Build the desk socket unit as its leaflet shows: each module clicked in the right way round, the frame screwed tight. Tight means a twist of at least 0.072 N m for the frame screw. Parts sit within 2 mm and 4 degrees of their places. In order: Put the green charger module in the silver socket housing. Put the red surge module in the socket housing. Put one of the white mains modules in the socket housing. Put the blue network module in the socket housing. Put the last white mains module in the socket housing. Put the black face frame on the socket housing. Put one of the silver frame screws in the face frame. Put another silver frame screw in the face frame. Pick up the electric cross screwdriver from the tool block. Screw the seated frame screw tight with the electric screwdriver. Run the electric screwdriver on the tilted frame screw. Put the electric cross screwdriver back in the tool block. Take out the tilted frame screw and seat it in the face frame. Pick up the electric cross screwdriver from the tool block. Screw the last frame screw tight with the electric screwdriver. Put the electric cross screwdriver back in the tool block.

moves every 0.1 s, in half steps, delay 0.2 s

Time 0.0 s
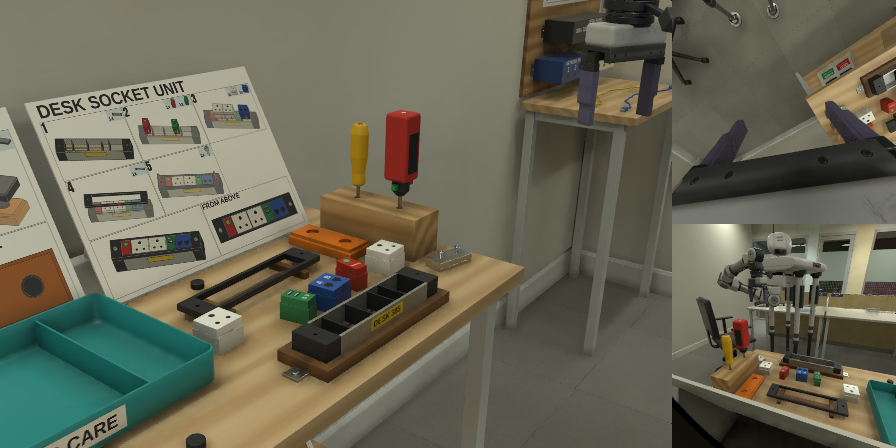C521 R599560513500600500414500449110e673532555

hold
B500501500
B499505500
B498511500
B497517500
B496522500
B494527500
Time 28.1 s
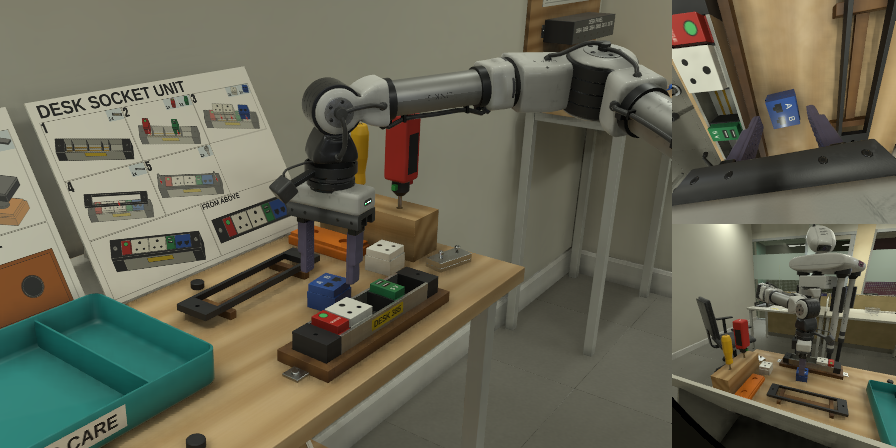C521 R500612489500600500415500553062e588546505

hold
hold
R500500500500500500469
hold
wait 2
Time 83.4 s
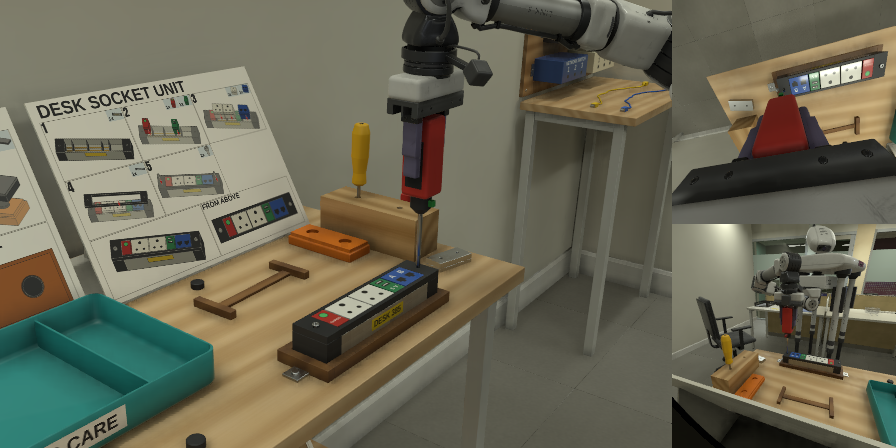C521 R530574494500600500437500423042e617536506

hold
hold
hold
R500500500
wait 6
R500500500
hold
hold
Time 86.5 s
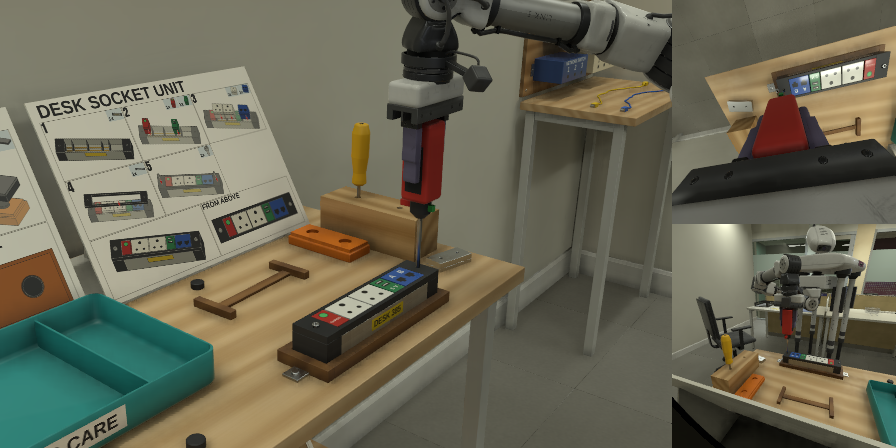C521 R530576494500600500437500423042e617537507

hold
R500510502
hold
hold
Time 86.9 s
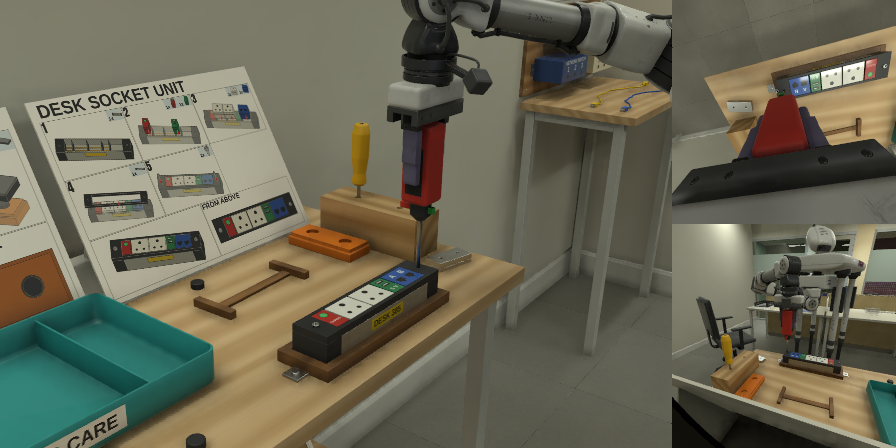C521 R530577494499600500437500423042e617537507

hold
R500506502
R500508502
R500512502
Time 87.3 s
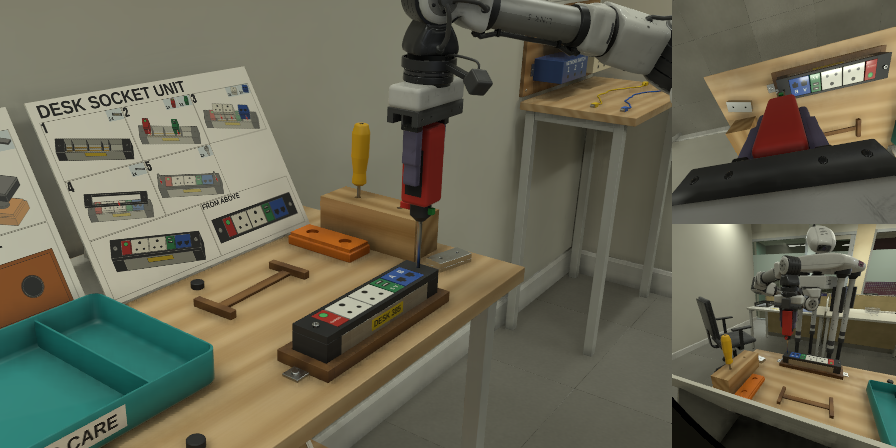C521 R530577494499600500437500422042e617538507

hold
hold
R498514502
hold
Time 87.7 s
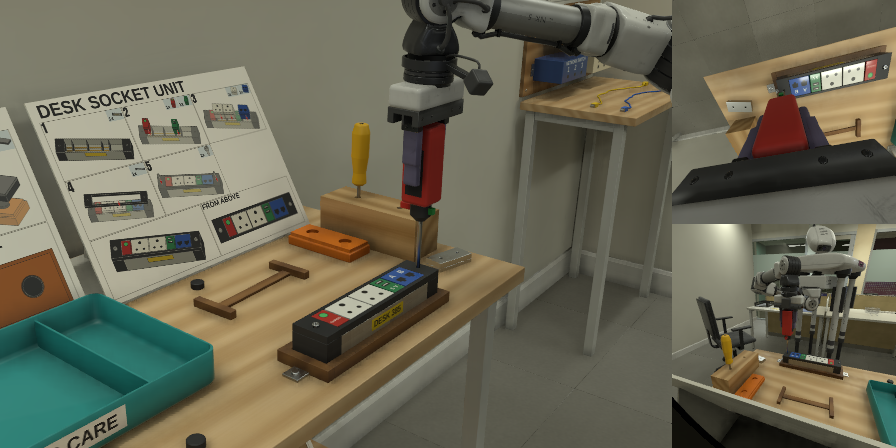C521 R530577493499600500437500422042e617538507

hold
hold
hold
hold
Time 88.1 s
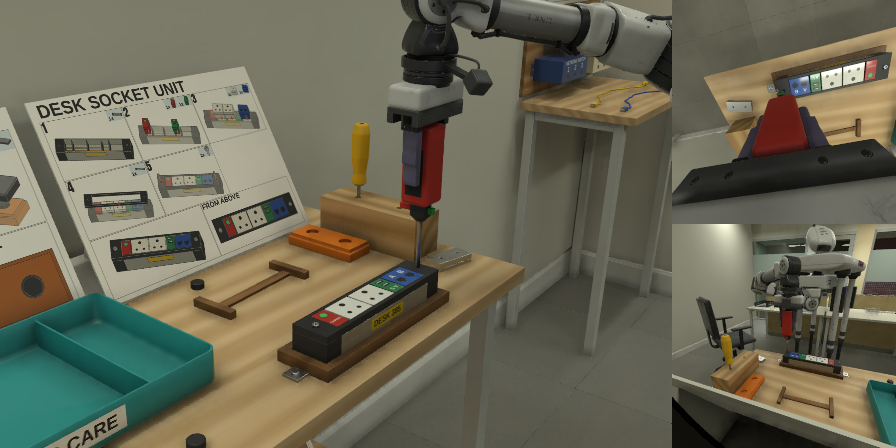C521 R530577493500600500437500422042e617538507

R500514502
hold
hold
hold
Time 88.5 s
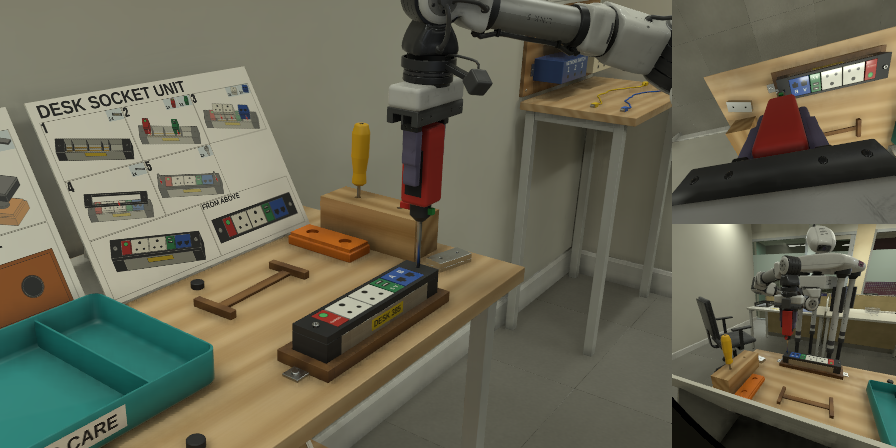C521 R530577493499600500437500422042e617538507

hold
hold
hold
hold
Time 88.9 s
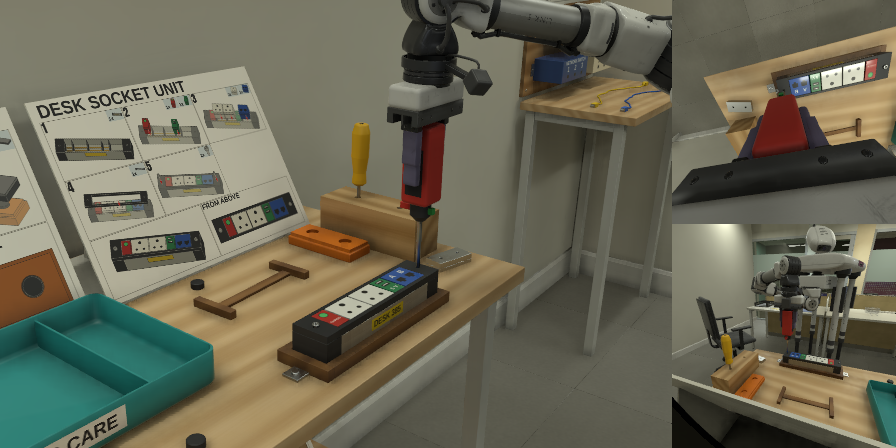C521 R530577493499600500437500422042e617538507

hold
hold
R500508502
R500502502500500500500
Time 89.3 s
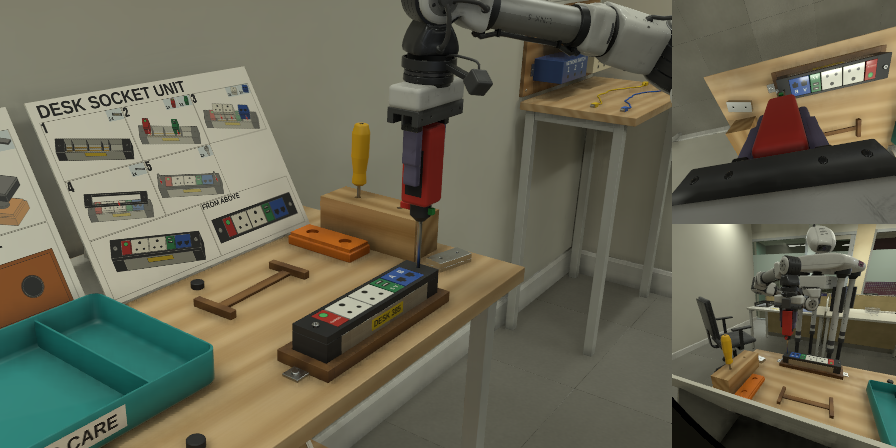C521 R530577493499600500437500422042e617538507

R500502502500494500500
R500500500500488500500
R500500500502484500500
R498500500502484500500
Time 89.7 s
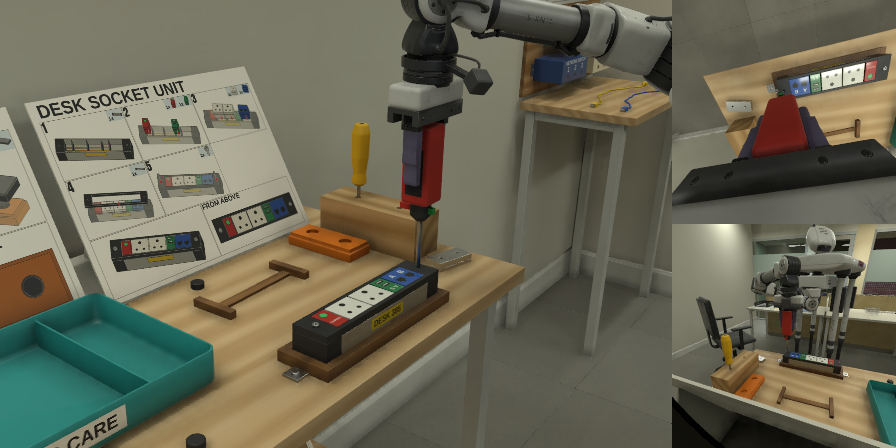C521 R530577494499600500440499420042e617538507

R500498500
R500496500
R500492500
R500486500500504500500
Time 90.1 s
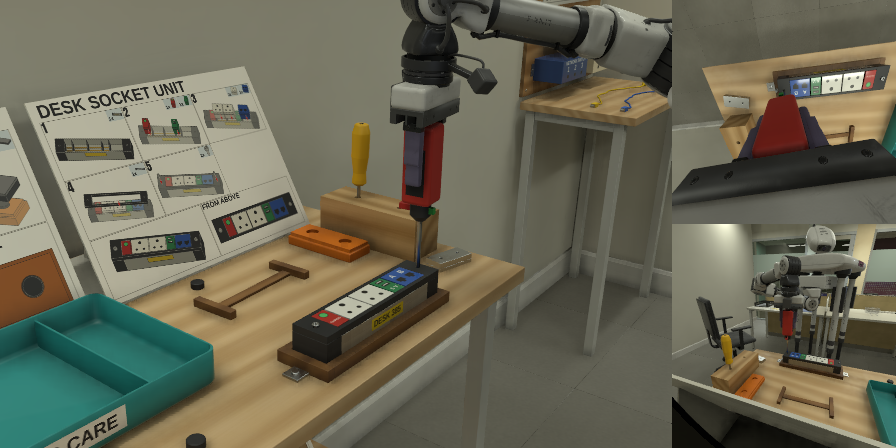C521 R530577493499600500446500416042e617539507

R500476500500508500500
R500468500502512500500
R500464500502512500500
R502464502502512500500
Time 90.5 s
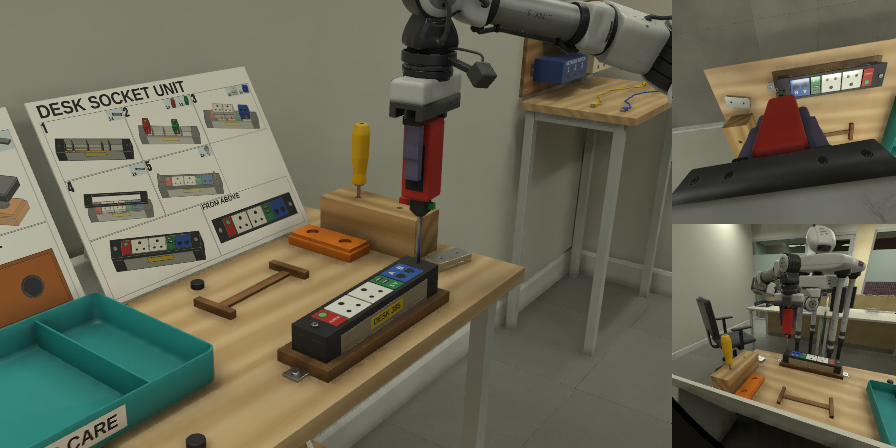C521 R530574493499600500442499418042e617537507

R500470500500510500500
R500476500
R498486498498504502500
R500490500497502504500
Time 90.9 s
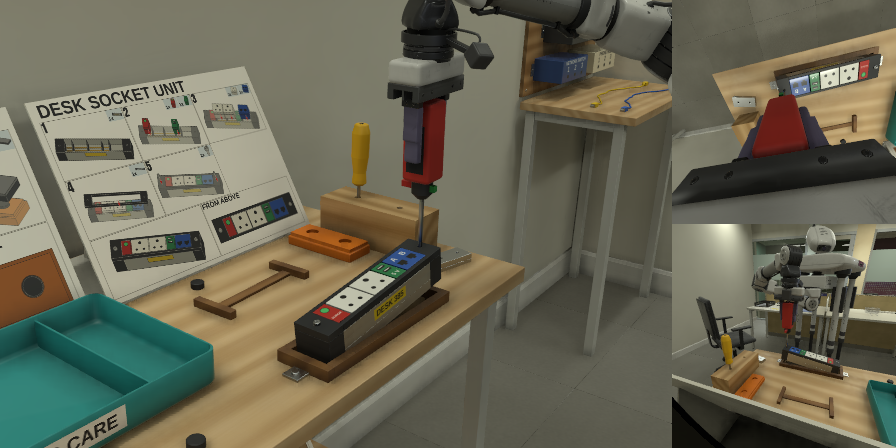C521 R530568494501600501437502422042e616533505

hold
R500494500495502505500
hold
hold
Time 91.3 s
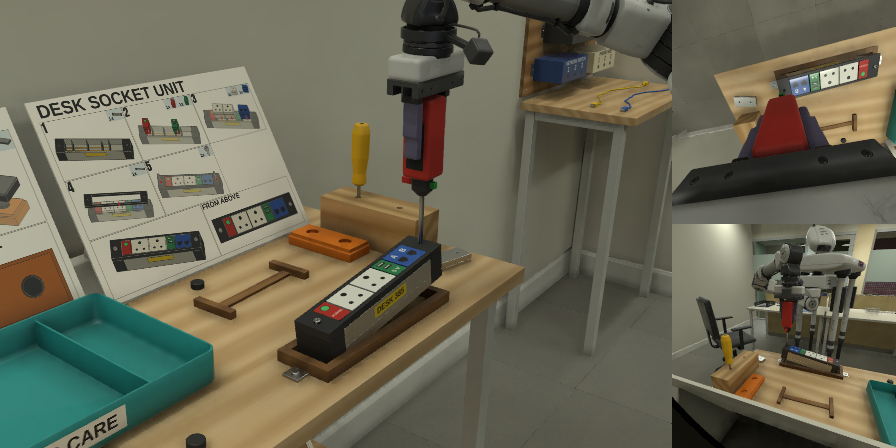C521 R530568494501600501437501422042e616533505

R498494498
hold
hold
hold
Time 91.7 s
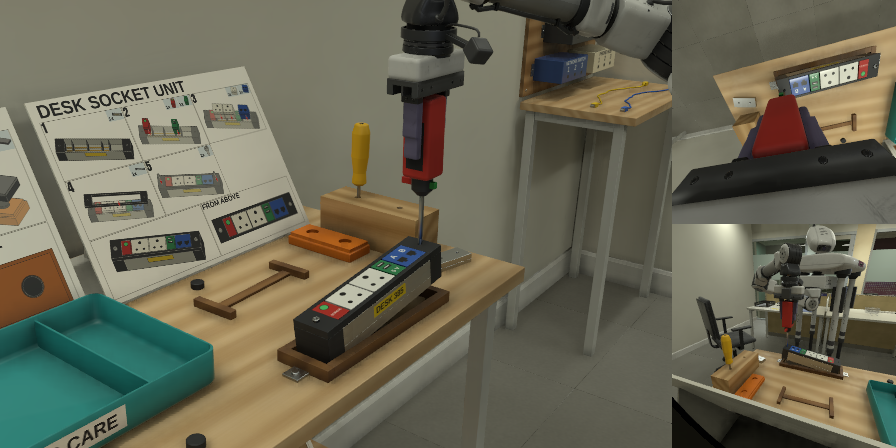C521 R530568494500600500436501423042e616533505

hold
hold
R494498499
R490502501497500504500
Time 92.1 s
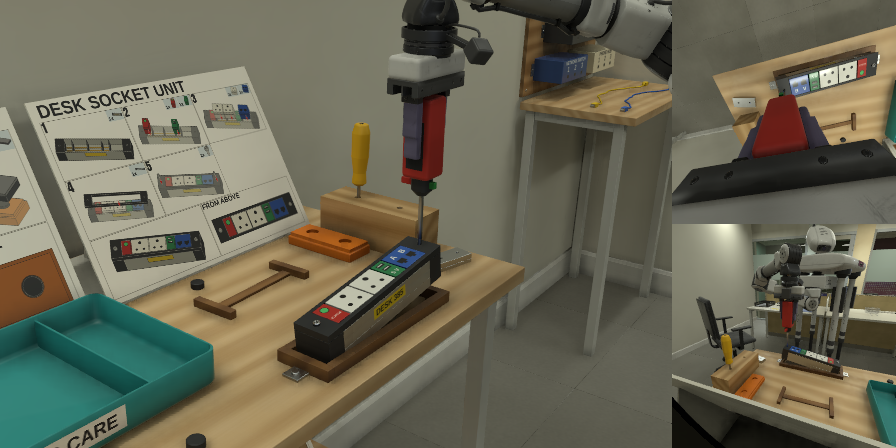C521 R530568494500600500436500423042e616533505

R488508500
R490512499
R492514499499500506500
R496512499
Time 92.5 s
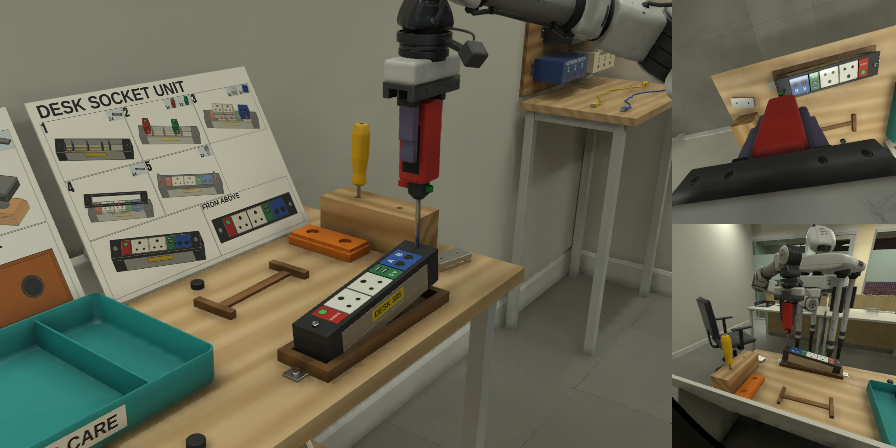C521 R529570494501600499437500423042e614534506

R496508501
hold
R496500501
R496500499
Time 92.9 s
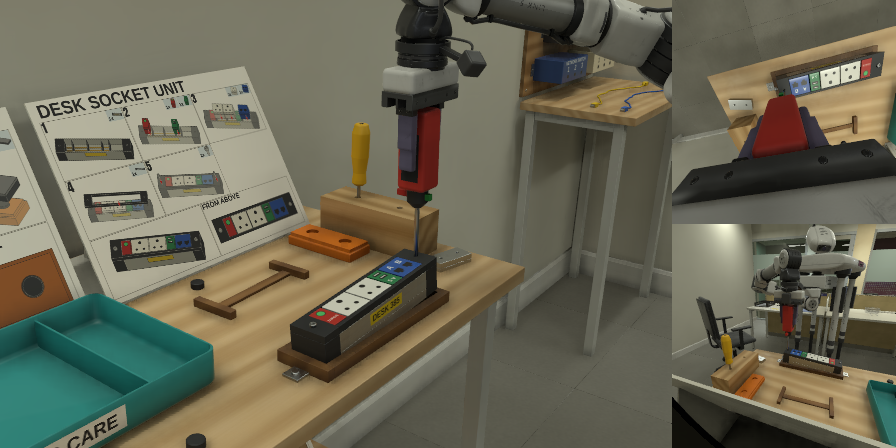C521 R529572494501600498437500423042e614535506

hold
hold
hold
hold
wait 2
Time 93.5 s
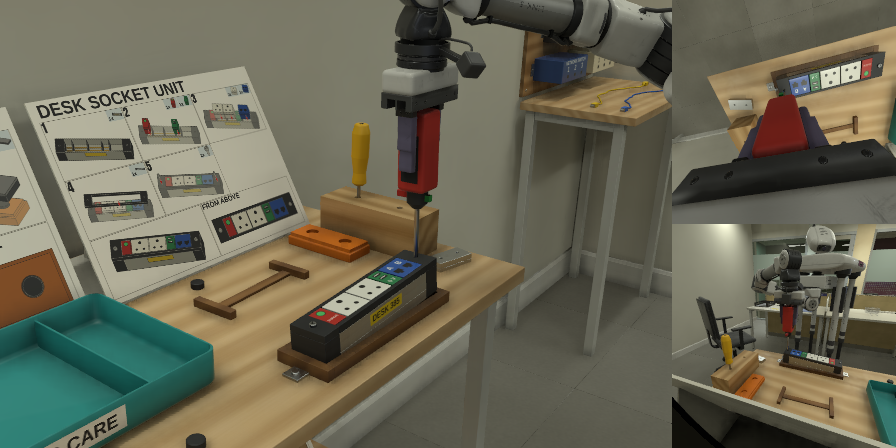C521 R529572494501600499437500423042e614535506

hold
R496500501
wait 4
R496502499
hold
hold
hold
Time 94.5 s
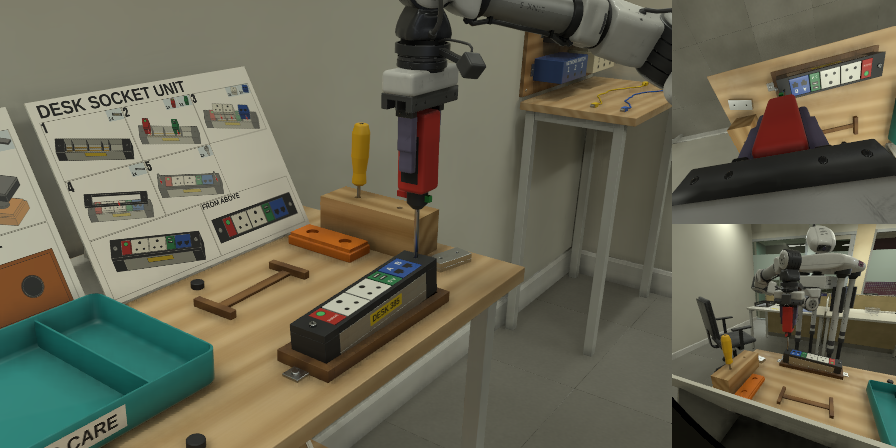C521 R529573494501600499437500423042e614536506

hold
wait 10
R494498499499494506500
R494496499499486506500
R494496499501482506500
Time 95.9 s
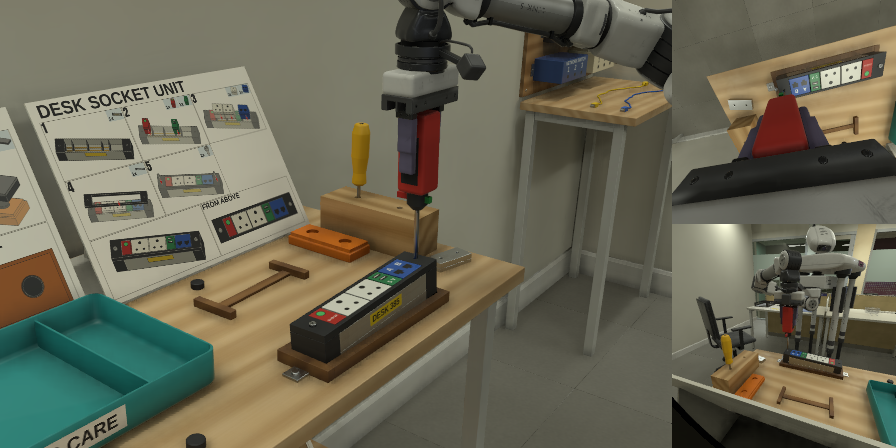C521 R529573494501600499438500422042e614536506

R496496499501484508500
R496494499
hold
R496488499499502506500
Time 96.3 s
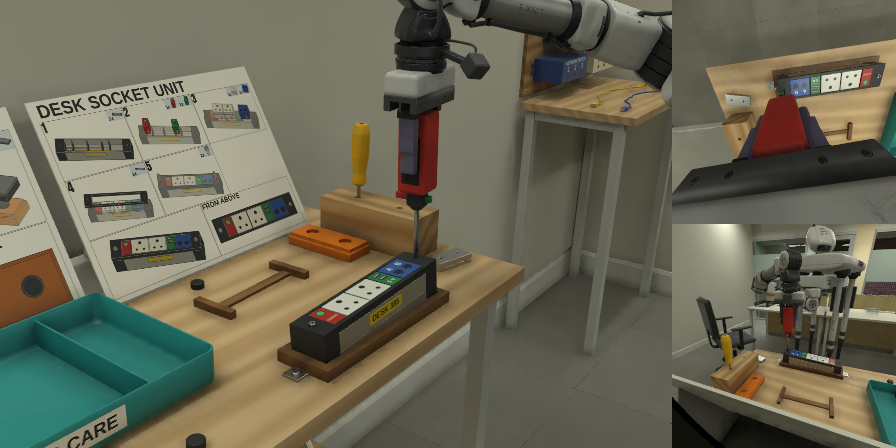C521 R529573494501600499446500416042e614537507

R496482499499506506500
R496472499501512506500
R496468497501514506500
R496470499501514504500
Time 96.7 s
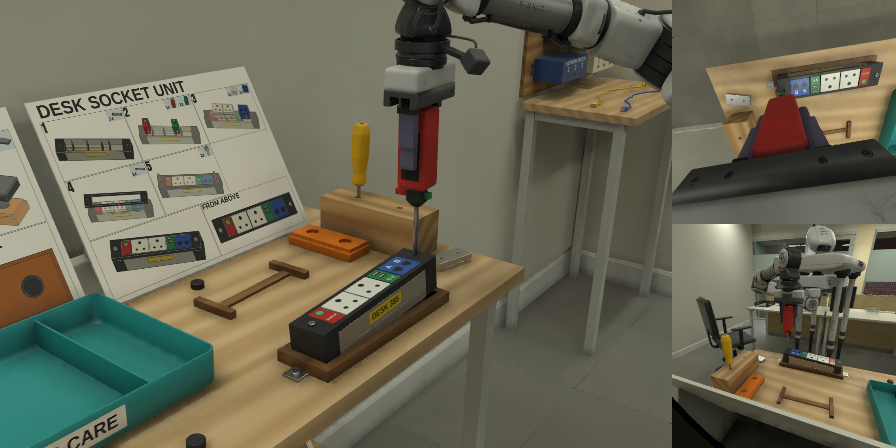C521 R528571494501600498443499418042e614535506

R498478500501510504500
R500484502
R500490502
hold
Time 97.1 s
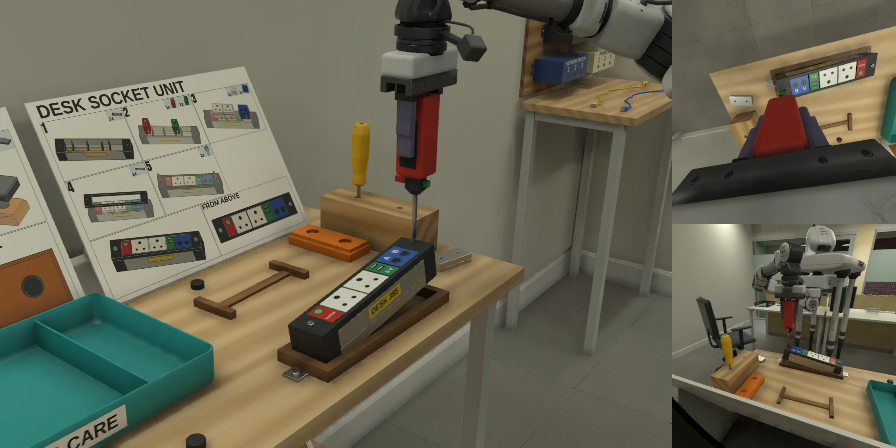C521 R528567494500600499438500422042e614533505

R498494500499502504500
hold
hold
R500496500
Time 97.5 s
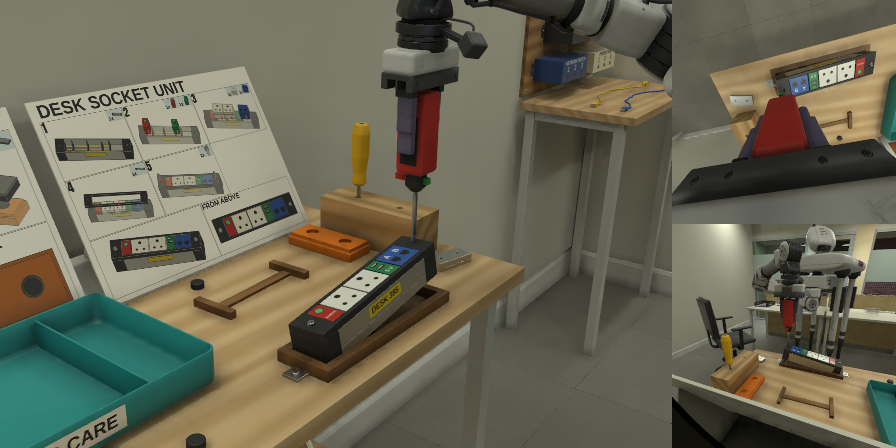C521 R528566494500600499437499423042e614533505

hold
R498498500
R494500499
R490506501
R488512500
R488516500
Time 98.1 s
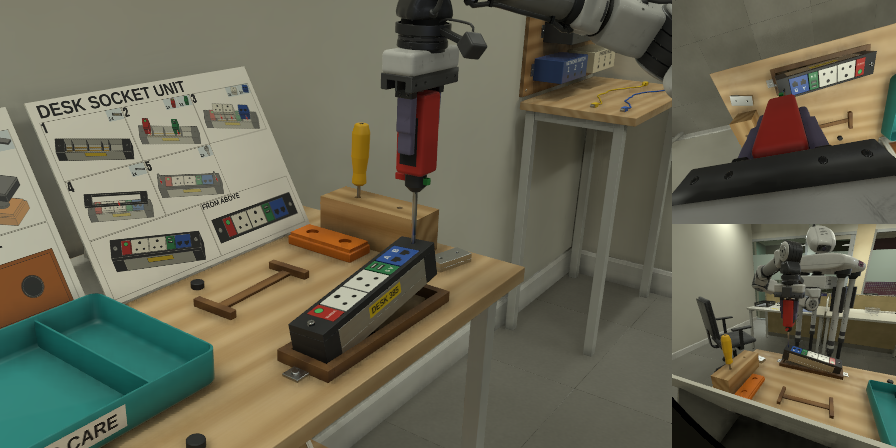C521 R528567494501600499437500423042e613533505

R488518498501498506500
R490516499
R490512499
hold
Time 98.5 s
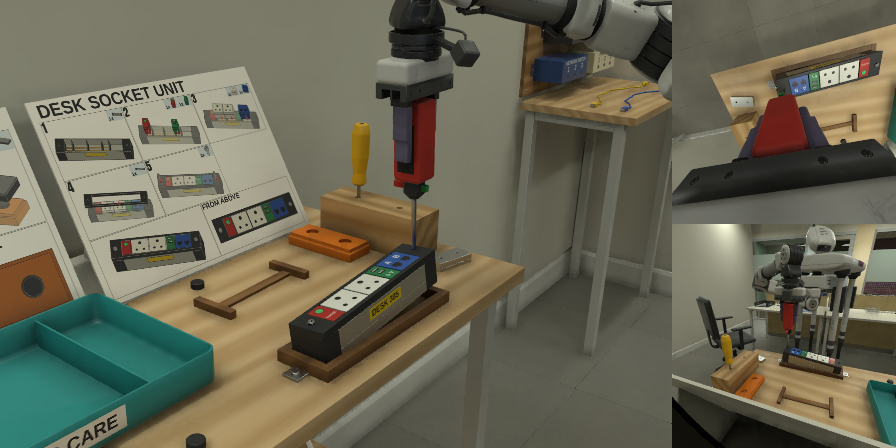C521 R527570494504600500437502422042e611534506

R490502499
hold
hold
hold
hold
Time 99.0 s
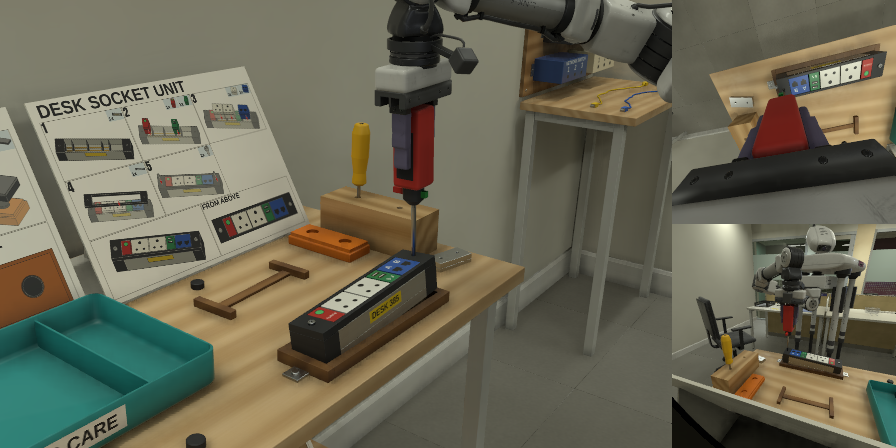C521 R527571494504600500437503422042e611534506

hold
R490502499
hold
hold
hold
hold
R492504499
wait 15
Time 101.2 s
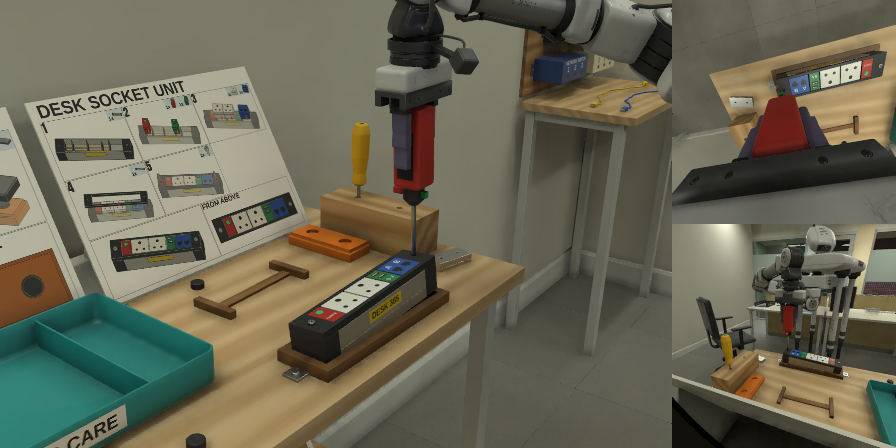C521 R527571494504600500437502422042e611534506

R490502499
R490498499
R490498499498494512500
R492496499498486512500
R492496499500484512500
R490496499501484510500
R490496499
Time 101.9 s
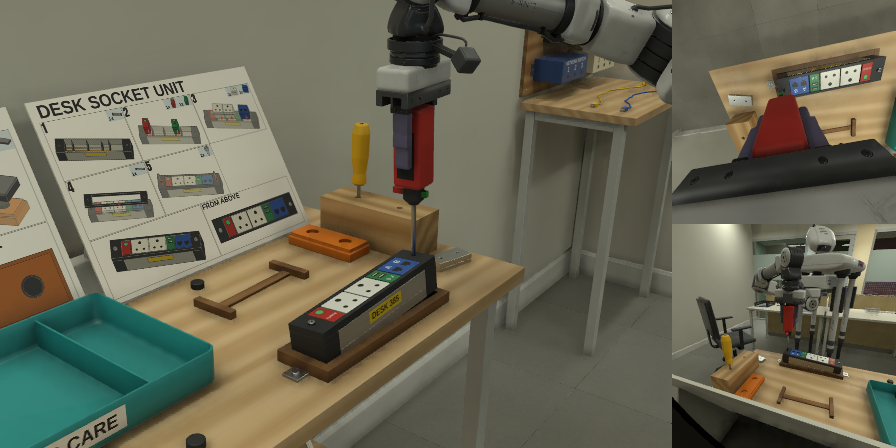C521 R527571494503600500443502418042e611535506

hold
R492492499498502512500
R492486499498506512500
R500480500499512504500
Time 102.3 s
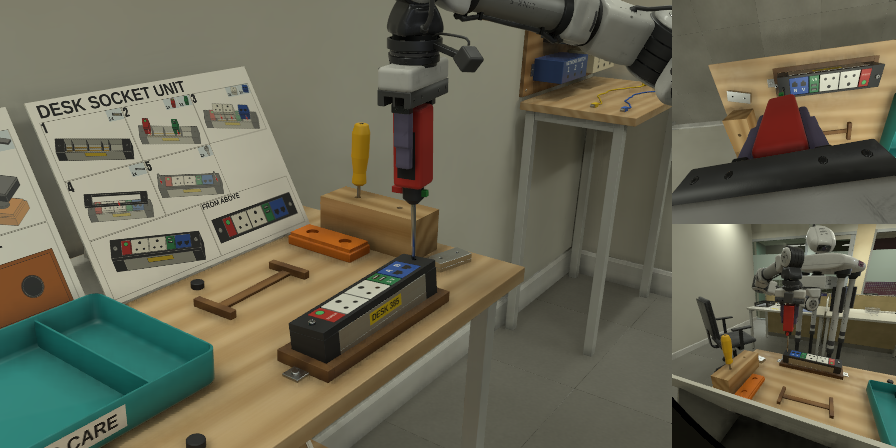C521 R526570494501600500446500416042e611535506

R500474498500514500500
R498476498500512498500e493474491
R500488500500508498500
R500494500
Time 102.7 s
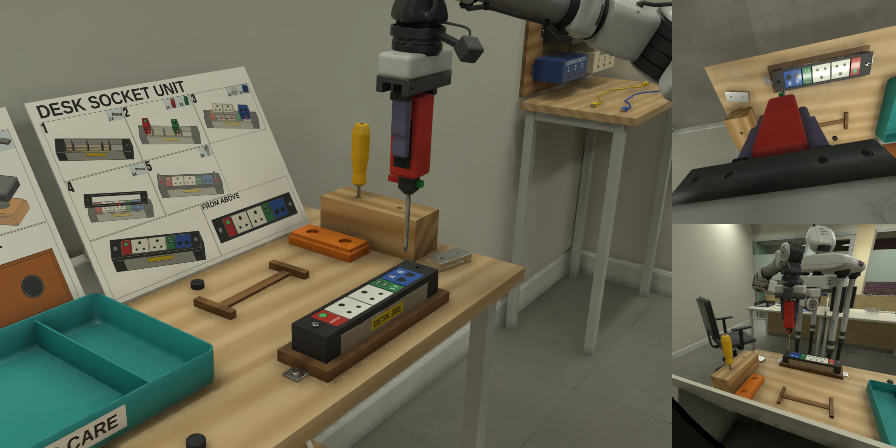C521 R526566494499600500439499421042e612533505

R500498500500502500500
hold
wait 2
R502484502500502498500
R501468506500508498500
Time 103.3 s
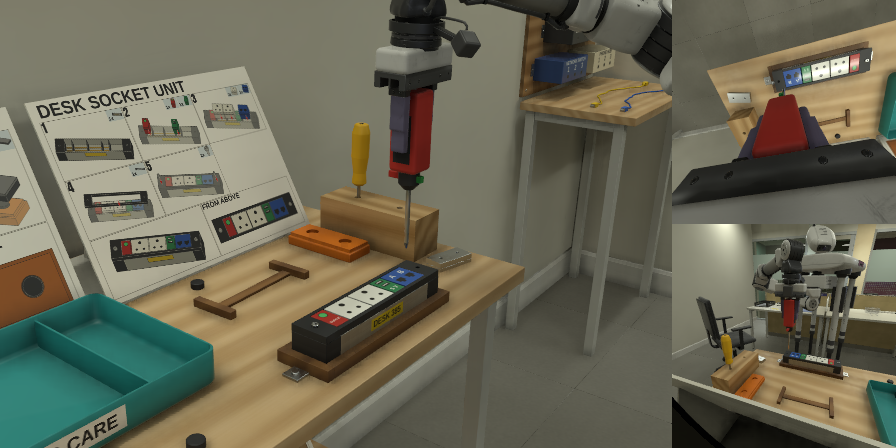C521 R526566494499600500437499422042e612532505

R501456524500526500500
R503456549500546500500
R505470578500572500500
R504486598502592500500
